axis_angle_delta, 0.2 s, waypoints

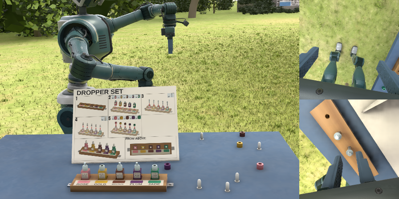R 358 -315 92, 0 0 -100, -36 -93 0, 26. L 461 62 351, 0 0 -100, 0 -100 0, 110. Base. Camera 520 -1946 612, -9 96 -25, 100 8 -4

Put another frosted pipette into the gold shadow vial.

right position: -0.1 -0.1 -1.7; rotation: -0.90 -0.41 0.11 0.4
left position: 0.0 0.0 -0.1
base: 0.1 0.0 0.0
